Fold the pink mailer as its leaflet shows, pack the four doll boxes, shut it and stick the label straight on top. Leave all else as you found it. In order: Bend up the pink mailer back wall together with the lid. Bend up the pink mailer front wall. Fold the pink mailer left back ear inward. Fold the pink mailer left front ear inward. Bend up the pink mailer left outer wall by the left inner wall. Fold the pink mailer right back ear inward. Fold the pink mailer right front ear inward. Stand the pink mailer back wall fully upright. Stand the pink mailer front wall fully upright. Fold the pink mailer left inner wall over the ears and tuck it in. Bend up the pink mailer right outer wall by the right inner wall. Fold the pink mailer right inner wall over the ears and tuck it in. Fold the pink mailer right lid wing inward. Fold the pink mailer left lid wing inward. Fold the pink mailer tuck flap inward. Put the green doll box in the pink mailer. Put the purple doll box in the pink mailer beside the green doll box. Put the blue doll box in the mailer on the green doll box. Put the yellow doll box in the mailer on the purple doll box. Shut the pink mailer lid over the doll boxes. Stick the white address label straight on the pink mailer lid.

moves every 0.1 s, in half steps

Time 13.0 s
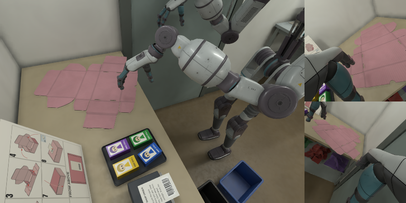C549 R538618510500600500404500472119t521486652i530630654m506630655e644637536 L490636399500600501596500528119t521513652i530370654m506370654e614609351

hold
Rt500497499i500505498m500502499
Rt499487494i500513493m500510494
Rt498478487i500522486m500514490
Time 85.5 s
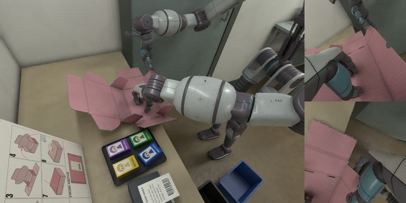C549 R508655441528542414509588547070t521513653i530603654m506604654e586619536 L500663386499600500551501414040t521472653i530412654m506411655e608581316

R460468471496500512500
R459468467498498516500
R468472455501498519500
R482478440504500520500
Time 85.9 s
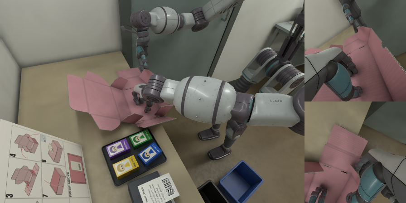C549 R500647434524545414498589546071t521513653i530604654m506604654e581618531 L499663387499600500551501414041t521473653i530413654m506411655e609581316

R494488433506500519500i500499501
R503494432506500515500i500499501 Lt499502501
R512502435507500508500 Li500499500
R521510435508500503500m500499500
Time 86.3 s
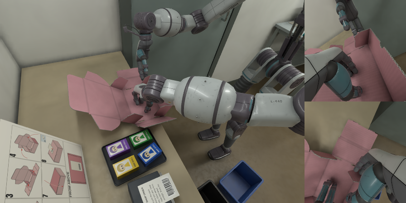C549 R501645420520551416489586550071t521513653i530603655m506605654e579618523 L500663386499600500551501414040t521472653i530412654m506411655e609581316

R530520447m500498500
R534524460
R524520479
R507508495
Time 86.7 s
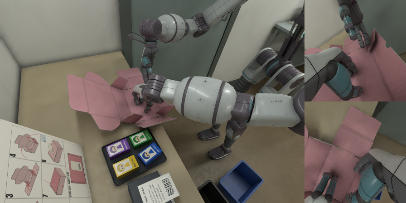C549 R507649411519553418488585552070t521513653i530603655m506603654e581621519 L500663386499600500551501414040t521472653i530412654m506411655e608581316

R484494513
R465486531 Lt500503501
R460484551497502499500e487482531
R464490566494500496500t500499500i500501499m500502500
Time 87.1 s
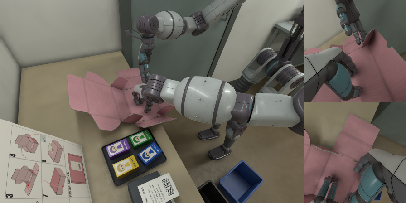C549 R502646417519552417488585551069t521513653i530603655m506602654e579619522 L499663386499600500551501414040t522472653i530412654m506411655e608581316

R468494576491498495500
R464494575491496495500t500498500i500502499m500502500
R445488561495490498500t500495500i500505500m500505500
R428478545496486502500t500499500i500501500m500501500
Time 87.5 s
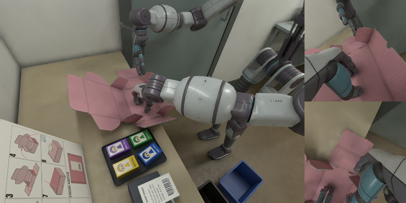C549 R494644433524547415489588546074t521511653i530606654m506605654e578615530 L500663387499600500551500414041t521472653i530412654m506411655e608582316

R433478525496484506500t500497500i500503500m500503500
R454488514495482513500t500499500i500501500m500501500
R470494506485484528500t500495500i500505500m500505500 L504520498t499503500
R476496504474486543500t500499500i500501500m500501500
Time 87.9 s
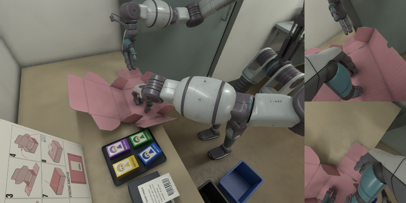C549 R483640437530544416474589538080t521508653i530609654m506608654e573610530 L499663386499600500551501414040t522472653i530412654m506411655e608581316

R480500499470486549500t500497500i500503500m500503500
R480500493468486550500t500499500i500501500m500501500
R481502486467486550500t500496500i500504500m500504500
R484506481466486549500t500499500i500501500m500501500
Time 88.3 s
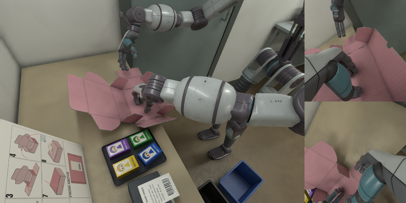C549 R479639435526534410440579512086t521505653i530611654m506611654e583618534 L499663386499600500551501414041t521473653i530412654m506411655e608582316

R485506480466486549500t500496500i500503500m500504500
R487506479467488550500t500499500i500501500m500501500
R490508480467488550500t500496500i500504500m500504500 Li500501501
R492510481466486549500t500499500i500501500m500501500
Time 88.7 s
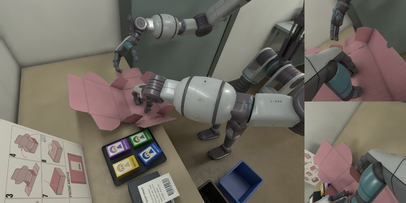C549 R476639431527521406415551487092t521502653i530614654m506614654e591625528 L499663386499600500551501414041t521473653i530412655m506411655e608582316

R491510482466486549500t500496500i500504500m500504500 Lt500502501
R490508480466486549500t500499500i500501500m500501500
R490508480466486549500t500496500i500504500m500504500
R490506480467488546500t500493500i500506500m500506500
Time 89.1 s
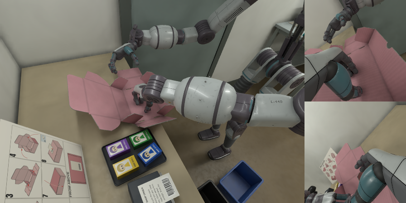C549 R474639428533508406406512468098t521499653i530617654m506617654e591630513 L499663387499600501551501414041t521473653i530412655m506411655e609582316

R495506487479492528500t500491500i500508500m500510500 Li500499500
Rt500492499i500508500m500509500 Li500499499
Rm500505500 Lt500501501
hold
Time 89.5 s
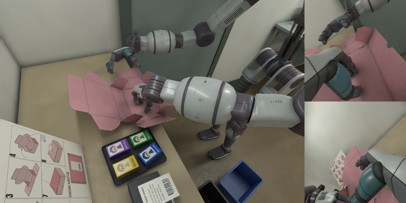C549 R474639426535504407407497464119t521489652i530628654m506628654e589629506 L499663386499600501551501414040t522472653i530412654m506411655e608582316

R500504494t501500500i500499500
R506506472502500495500t501497499i500503499m500503499 Lt500502500
R513510447503500490500t501500500i499500500m501500500
R518510439504502490500t500497499i500503499m500503500
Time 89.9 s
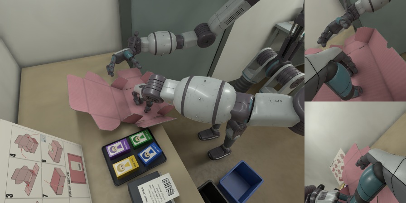C549 R476640421536503407407501464119t522487652i530630653m506629654e591630505 L499663386499600500551500414041t521472653i530411654m506411655e608581316

R516512444504502490500t500495497i500504497m500505498
R508516462507500480500t500491496i500508496m500508496
R500518483509500475500t500499500i500499501m500498501
R509512501t500501501i500499501m500499501
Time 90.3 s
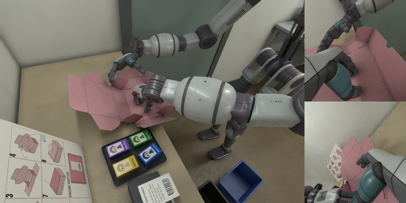C549 R479643412536503407407515465119t522481649i530635651m506635652e592631504 L499663386499600500551501414040t522472653i530411654m506411655e608581316

R523502508500500500500t500500499i500501499m500502499 Lt499502501
R533500512499500507500t500493496i500509495m500507496e534516521
R535500512499500507500t500494496m499506496e535516522
R533500512498500505500t500497498i500510495m499504497
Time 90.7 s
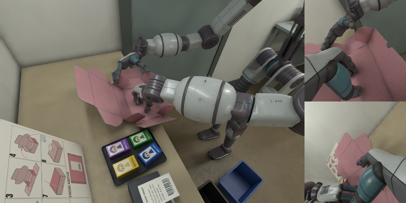C549 R485642414535504407407512466119t522478647i530635651m507639649e598634508 L500663386499600500551501414040t521472653i530412654m506411655e608581316

R534502514
R534504514
R533506512i501505497m498499500
R528508510i501505497
